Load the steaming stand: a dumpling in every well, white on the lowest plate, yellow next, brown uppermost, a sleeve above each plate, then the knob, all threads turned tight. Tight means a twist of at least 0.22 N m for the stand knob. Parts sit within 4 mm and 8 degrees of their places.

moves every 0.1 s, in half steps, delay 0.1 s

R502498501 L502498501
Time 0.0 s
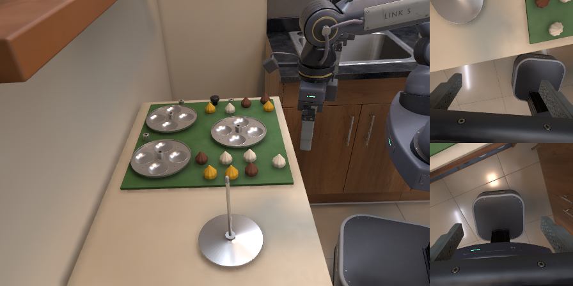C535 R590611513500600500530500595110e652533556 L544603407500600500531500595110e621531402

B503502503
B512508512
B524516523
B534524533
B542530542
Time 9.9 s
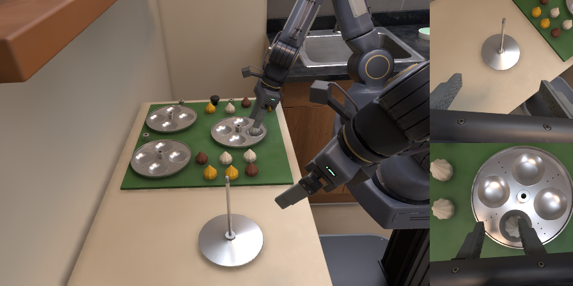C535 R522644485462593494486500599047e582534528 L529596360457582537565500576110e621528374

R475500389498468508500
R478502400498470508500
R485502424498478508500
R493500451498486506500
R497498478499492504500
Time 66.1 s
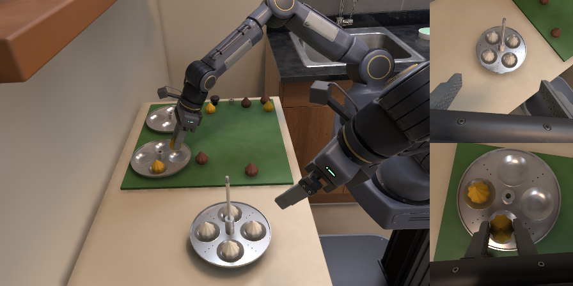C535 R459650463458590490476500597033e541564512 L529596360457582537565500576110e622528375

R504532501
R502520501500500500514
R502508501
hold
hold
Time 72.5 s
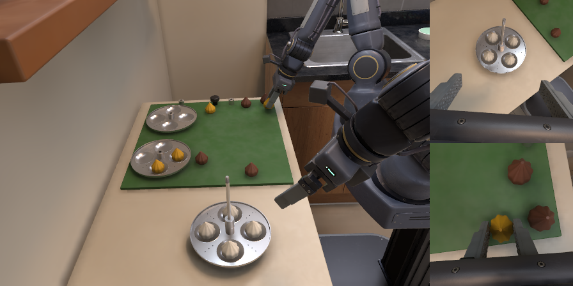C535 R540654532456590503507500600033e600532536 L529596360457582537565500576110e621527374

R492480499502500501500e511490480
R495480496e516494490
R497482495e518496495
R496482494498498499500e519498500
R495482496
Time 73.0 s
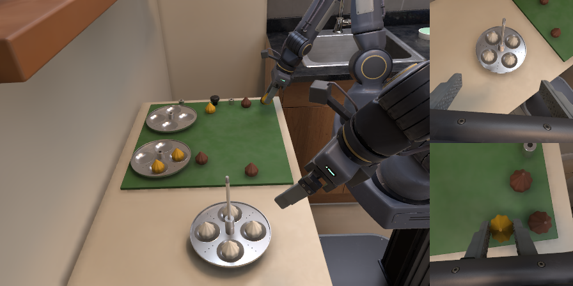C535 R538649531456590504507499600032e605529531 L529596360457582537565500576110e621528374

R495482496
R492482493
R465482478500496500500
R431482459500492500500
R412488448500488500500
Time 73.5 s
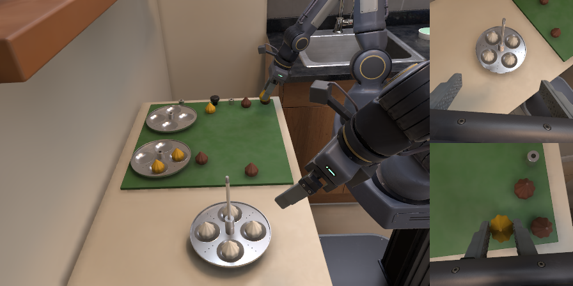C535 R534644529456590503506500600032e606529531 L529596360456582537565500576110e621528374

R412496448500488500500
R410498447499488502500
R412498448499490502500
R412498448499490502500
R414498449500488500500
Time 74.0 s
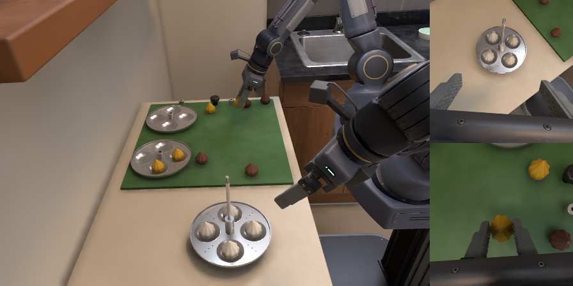C535 R509643515456590498495500600032e586533530 L529596360456582537565500576110e621528374

R411498445500488500500e428532495
R414498449499490502500e430536494
R413498450499490502500
R412498448499488502500
R412498448500488500500
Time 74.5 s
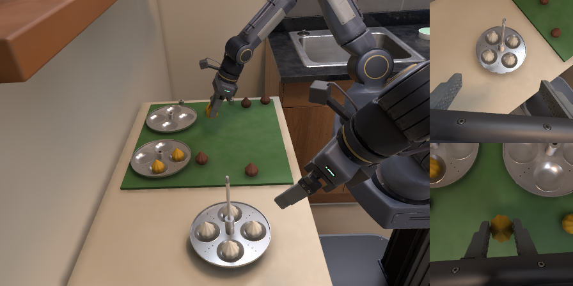C535 R485643500457590493485500599032e567542528 L529596360456582537565500576110e621527375

R412498448500490500500
R412498446499490502500
R414498447501488503500
R416496449501488503500
R420496455499490502500
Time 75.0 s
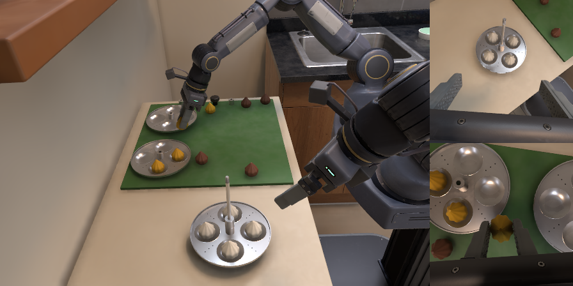C535 R461643485458590489475500597032e549556521 L529596360456582537565500576110e622527375

R440498466499494502500
R463498479499496502500
R482496490
hold
hold
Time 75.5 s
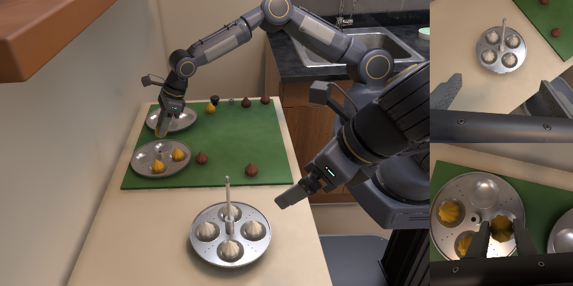C535 R446643477459590487469500595032e540567514 L529596360457582537565500576110e622527375

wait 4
R503496503
hold
hold
hold
R501526503
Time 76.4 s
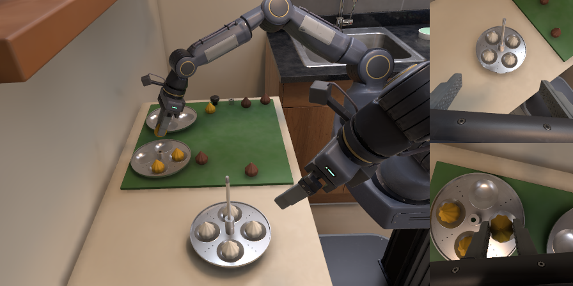C535 R446643477458590487469500595032e540567514 L529596360457582537565500576110e622527375

R501552503
R503560503
R502546501
R504534501
R504520501500500500515
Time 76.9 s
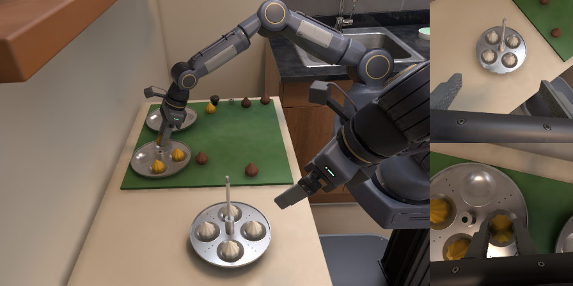C535 R446654477458590487469500595032e538571514 L529596360457582537565500576110e622527375

R501508503
R502502501
R502498501
hold
hold
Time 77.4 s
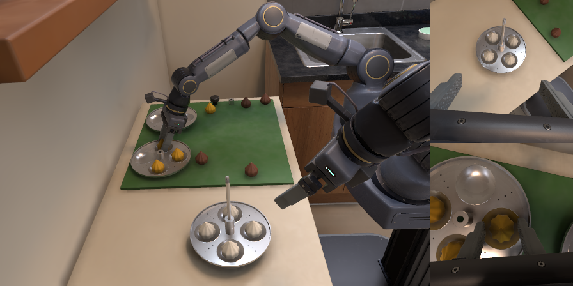C535 R446657477458590487469500595047e537572513 L529596360457582537565500576110e622527375

hold
hold
R502478501
R504458506
R516438522499504502500
R528430543499508502503e536448533
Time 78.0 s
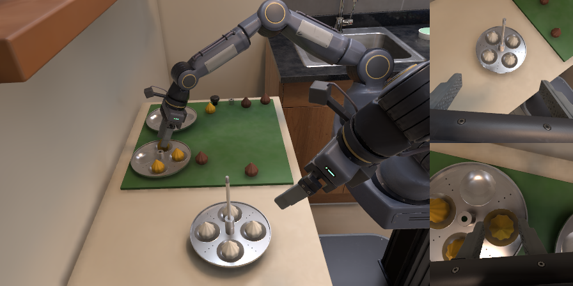C535 R448649479458590487470500595047e540568515 L529596360457582537565500576110e622527375

R543448569501516504500e547442543
R556478586500524506500
R560496593500528506500
R560500593500528506500
R558500593500526506500
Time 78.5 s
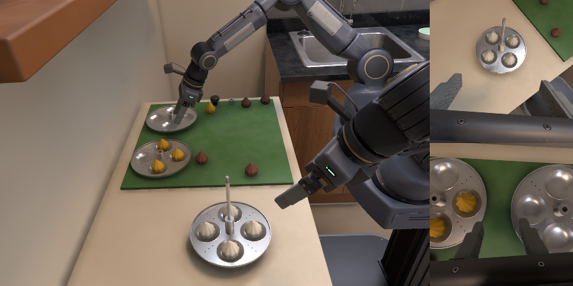C535 R461643501451587497491499600050e554552524 L529596360457582537565500576110e621527375

R560500593500528506500
R561500596500528506500
R562500594500528506500
R559500591500526506500
R555500583501524504500
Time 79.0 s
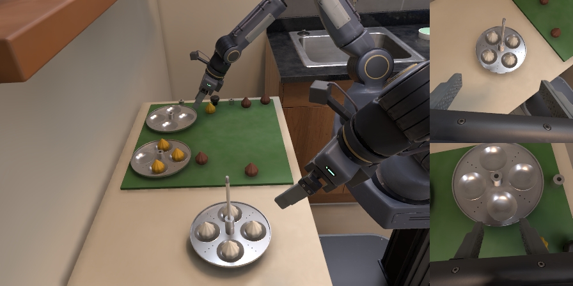C535 R477643526447584509516500599050e566542526 L529596360457582537565500576110e621527375

R542500564501520504500
R528500543501512503500
R513500519500506500500
R506500508500502500500
R502498501
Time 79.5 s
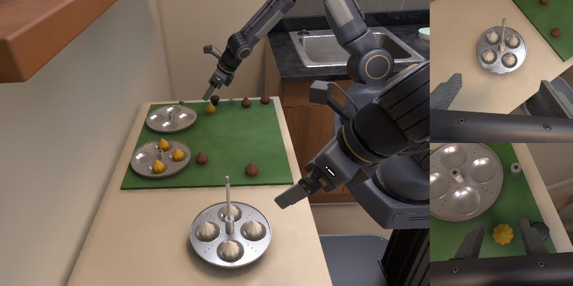C535 R483644536446583515527500596050e570539526 L529596360457582537565500576110e621527374

hold
hold
hold
R501498498
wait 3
R505526497
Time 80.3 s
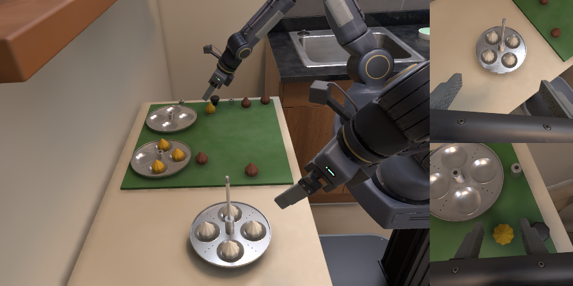C535 R483644536446583515526500597050e570539526 L529596360457582537565500576110e621527375

R508552496
R508558496
R504548499500500500492
R504532501
R502520501
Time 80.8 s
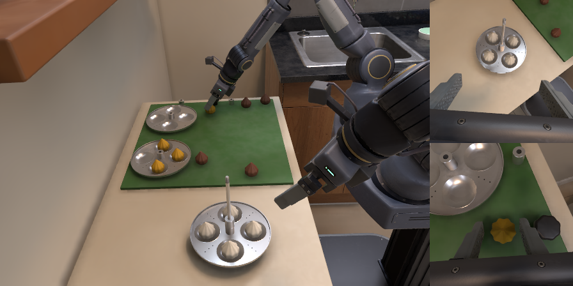C535 R484655535446583515526500597050e561543519 L529596360457582537565500576110e621527375

hold
R502502501
hold
R502500501500500500489
R502498501
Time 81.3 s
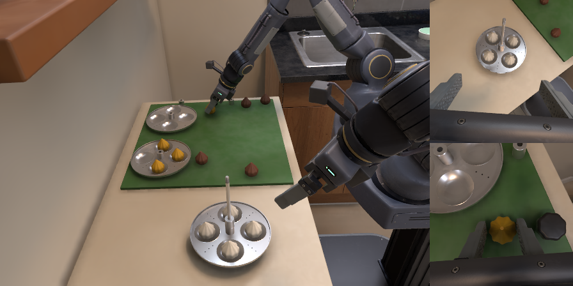C535 R484658535446583515526500597038e559544516 L529596360457582537565500576110e621527375

hold
hold
R502490501
R502476501
R498454493
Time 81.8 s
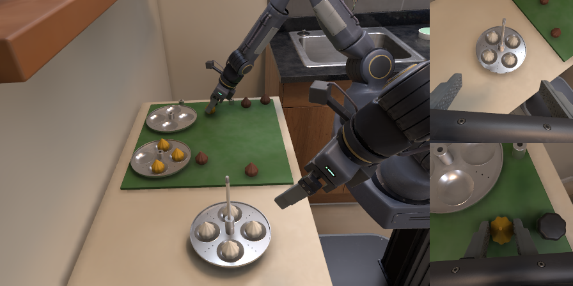C535 R484657535446583515526500597033e559544517 L529596360457582537565500576110e621527375

R488432479e546478538
R471432459500496500500e533486528
R455458437500492500500e497502501
R442482420500490500500e470514482
R438494414500490500500
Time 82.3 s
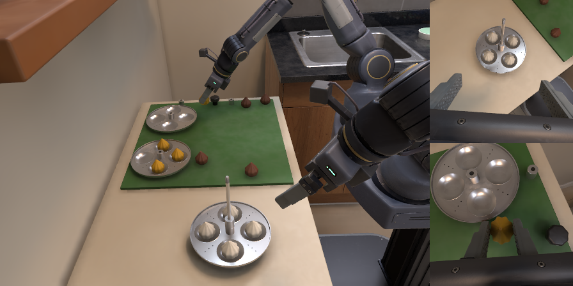C535 R478643527446583513523500597033e566541523 L529596360456582537565500576110e621528375

R436496412499490502500
R440498415499490502500
R440498415500488500500
R438498412500488500500
R440498415499490502500
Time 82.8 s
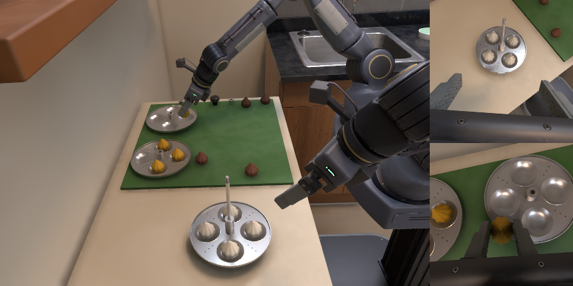C535 R459643501445583507513500599033e552550513 L529596360457582537565500576110e621527375

R438498412499490502500
R438498414500490500500
R439498417500488500500
R441498417499488502500
R445498419499490502500
